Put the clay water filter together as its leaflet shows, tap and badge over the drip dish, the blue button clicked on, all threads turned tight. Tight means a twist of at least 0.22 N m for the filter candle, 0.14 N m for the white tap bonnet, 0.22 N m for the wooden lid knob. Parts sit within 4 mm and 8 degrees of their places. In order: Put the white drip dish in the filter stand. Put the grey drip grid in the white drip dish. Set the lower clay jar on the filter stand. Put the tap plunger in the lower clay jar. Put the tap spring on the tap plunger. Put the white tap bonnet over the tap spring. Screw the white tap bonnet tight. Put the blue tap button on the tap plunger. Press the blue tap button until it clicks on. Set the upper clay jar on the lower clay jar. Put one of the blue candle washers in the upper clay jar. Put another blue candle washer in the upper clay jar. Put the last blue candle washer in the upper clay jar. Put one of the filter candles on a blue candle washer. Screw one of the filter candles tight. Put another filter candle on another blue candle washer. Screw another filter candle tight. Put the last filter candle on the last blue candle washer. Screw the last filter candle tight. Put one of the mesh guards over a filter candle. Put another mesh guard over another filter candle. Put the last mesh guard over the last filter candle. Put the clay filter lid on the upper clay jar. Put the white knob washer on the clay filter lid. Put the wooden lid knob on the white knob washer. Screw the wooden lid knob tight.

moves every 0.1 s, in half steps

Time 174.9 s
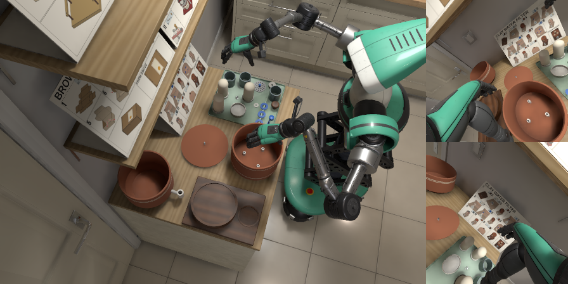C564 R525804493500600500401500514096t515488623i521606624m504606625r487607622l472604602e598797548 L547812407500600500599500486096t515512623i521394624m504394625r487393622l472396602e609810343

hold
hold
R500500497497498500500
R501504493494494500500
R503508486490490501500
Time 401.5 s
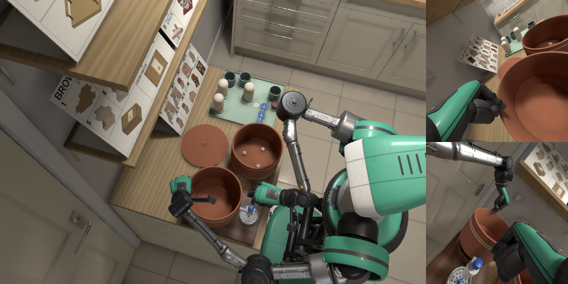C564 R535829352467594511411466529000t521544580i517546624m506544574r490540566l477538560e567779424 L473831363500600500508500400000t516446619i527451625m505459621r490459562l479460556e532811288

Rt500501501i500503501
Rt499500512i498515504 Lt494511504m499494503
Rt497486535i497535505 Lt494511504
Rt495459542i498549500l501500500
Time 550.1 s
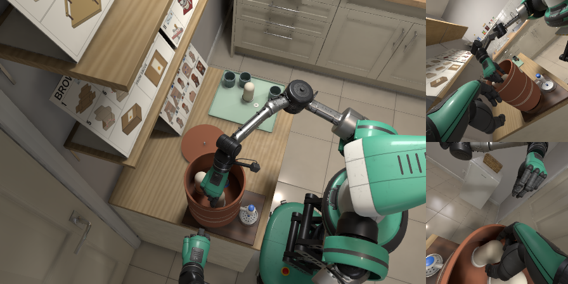C564 R502805351500600501454501411036t515511624i515582626m506543572r490540563l479539557e571772430 L487788306489595529475525407024t515473624i523433625m506434625r490460566l478460559e543798247

R501500499499386499500t500502500i500498500r500500503l500500503
R500498497499394501500t500505500i500495500m500500501
R500498497499404501500e473490385
R501500499500438500500t500504500i500495500
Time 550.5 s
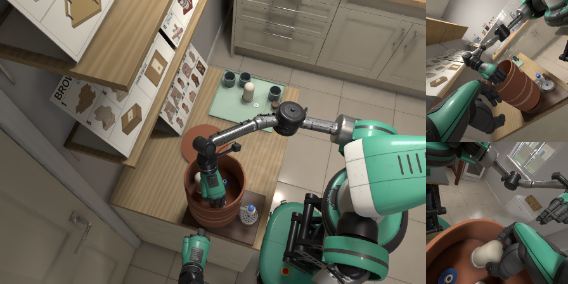C564 R502805351500600499533499406031t515515625i515578626m506544574r490540566l478539560e563777411 L487788306489595529475525407024t515473624i523433625m506434625r490460566l478460559e543798247

R503496500501476501500t500504500i500495500
R501502501501524501500
R500500503501560501500t500511499i501491499m500500497r500500497l500500498
R499500504500588500500t501517497i501486497l501500497e530496606
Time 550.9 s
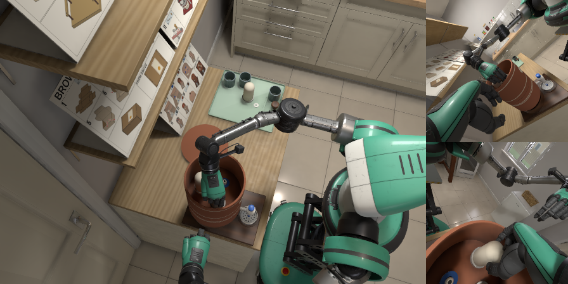C564 R502805351500600500519500402030t515515625i515576626m506544574r490540565l478539559e564776414 L487788305489595529475525407024t515473624i523433625m506434625r490460566l478460559e544798247

R500500503500604500500t502516497i501485497m500500497r500500497
R501500501500612500500t503517497i502482496m500500497r500500497l501501497
R500498500500614503500m500500497r500500497e544440558
R500498500500612503500m500500497r500500497l500500498
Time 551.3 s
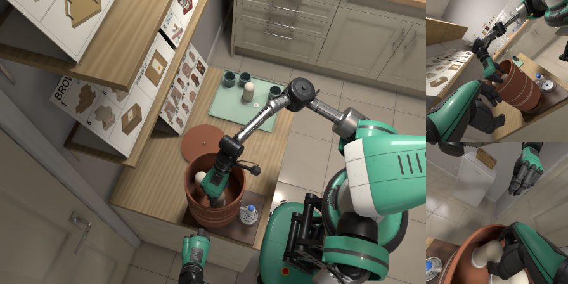C564 R502805351500600501439501421028t515517624i515576625m506544569r490540561l479540555e572769430 L487788306489595529475525407024t515473624i523433625m506434625r490460566l478460559e544798247

R501498501499608501500m500500497r500500497l500500498
R501498501499608501500e521418473
R501498501501610501500i501483497m500500497r500501497l500501498
R500498500501612501500e503428424
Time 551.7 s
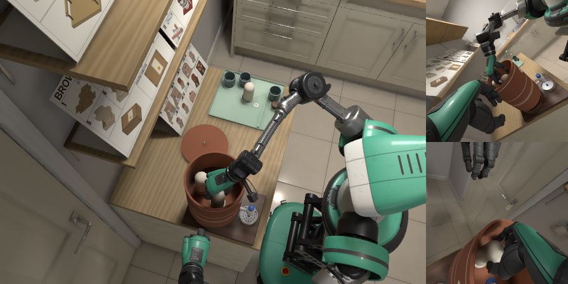C564 R502806351501600500401501484028t515517624i515576625m506544565r491541558l479540553e577754427 L487788306489595529475525407024t515473624i523433625m506434625r490460566l478460559e543798247

R500498500501614501500m500500497l500501498
R500496500501608501500m500501498r499501499
R500496500503598503500t502515498i502484497
R500496500503570503500t501507499i501493499
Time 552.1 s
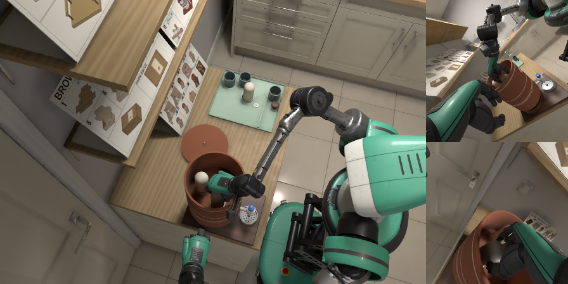C564 R502806351500600499415500553029t515517624i515576625m506545563r490541556l478541551e574747409 L487788306489595529475525407024t515473624i523433625m506434625r490460566l478460559e544798247

R501496501503534500500t500499500i500501500m500499501r501499501l500500501e487512470
R501496501501486499500i500501500e490522521
R499498501500444500500t501498500i500501500
R500498503500412500500t500498500i500501500
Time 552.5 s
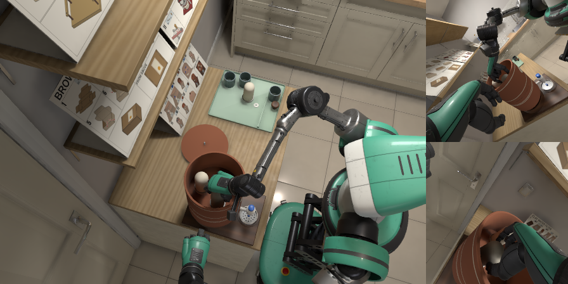C564 R502805351500600500407500538032t516514624i515578625m506544564r491540557l478541552e573750411 L487788305489595529475525407024t515473624i523433625m506434625r490460566l478460559e544798247

R501500501500396500500t499496500i500503500
R501500501500388500500i500504500e514540588
R500502500500386500500t500498500m500500502r500500501l500499501
R500500500500388500500m500500506r499500503
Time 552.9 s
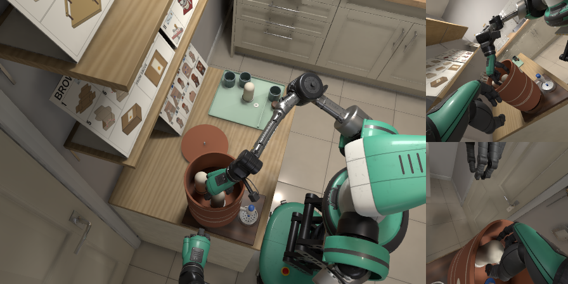C564 R502805351500600501408500462036t515511624i515582625m506544565r491540558l478541553e575758428 L487788306489595529475525407024t515473624i523433625m506434625r490460566l478460559e544798247

R499502499499390499500m500500506r499499504l501498503
R499500499499390499500m500500506r499500506l501498503
R499500499499390499500m500500505l501499505e469566477
R500500500499388499500r500501503
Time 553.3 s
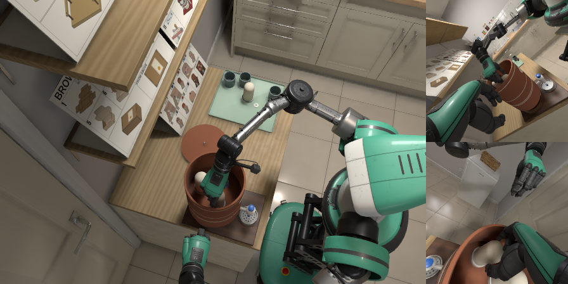C564 R502805351500600501460501408036t515511624i515582625m506543573r490540564l479539557e571772430 L487788306489595529475525407024t515473624i523433625m506434625r490460566l478460559e544798247

R500500500499386499500i500499500r500500502l500500503e459532422
R501498499499392501500t499505500i500495500
R503500497499400501500r500500501e470494388
R503500497500428500500t500505500i501495500
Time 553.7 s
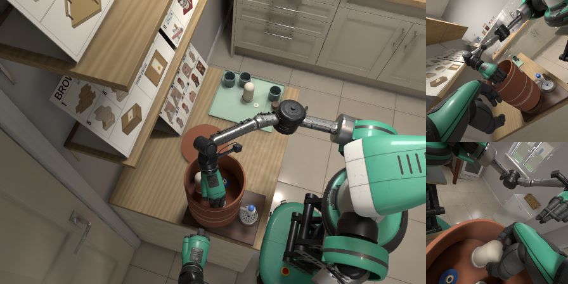C564 R502805351500600499531499405031t515515624i515578625m506543574r490540566l479539559e564776412 L487788306489595529475525407024t515473624i523433625m506434625r490460566l478460559e543798247

Rt500504500i500495500
R501502501503492500500t500503500i501496500
Rt500510499i501492499m500500498r500500498l500501498
R499500501501500501500t501516497i502486497m500500497r500500497l501500497
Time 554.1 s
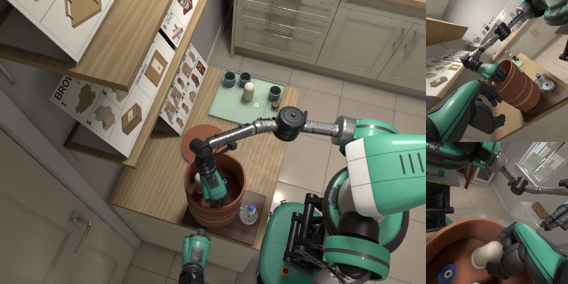C564 R502805351500600500539500408029t515515625i515576626m506543573r490540565l478539558e563775405 L487788306489595529475525407024t515473624i523433625m506434625r490460566l478460559e544797247

Rt501516497i502485497m500500497l501501497
Rt501517497i502483497m500500497r500500497l501501497
R499500501500522500500i501483497m500500497r500500497e509496537
R499500501500556500500m500500497l500500498
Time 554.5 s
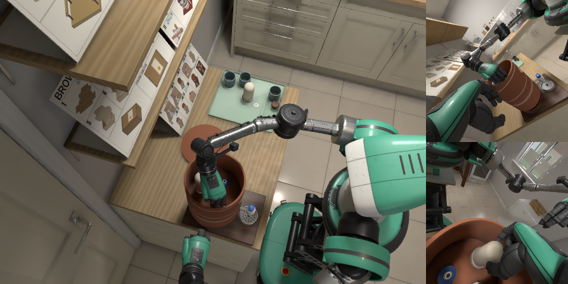C564 R502805351500600500534500406028t516516624i516575625m506544569r490540562l479540555e563775407 L487788305489595529475525407024t515473624i523433625m506434625r490460566l478460559e544797247

R500500503500586500500i501484497m500500497r500500497l500500498
R500500503500604500500e541478609
R499500501499610501500m500500497r500501497l500501498
R499500501500610503500
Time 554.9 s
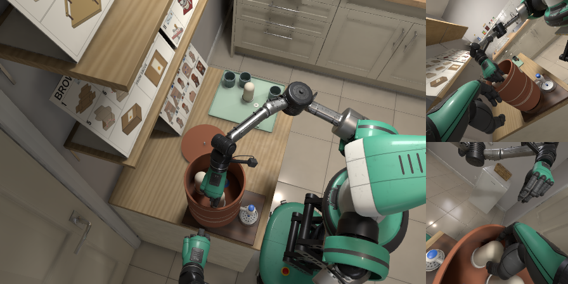C564 R502805351500600500460500408028t516516624i516576625m506544565r490541558l479540552e570771427 L487788306489595529475525407024t515473624i523433625m506434625r490460566l478460559e544798247

R500500503500608503500m500500497r500501498l500501498e541428533
R500500503499608501500
R500500503499608501500
R500498503500610500500m500502499r499501499l500501500e517416446
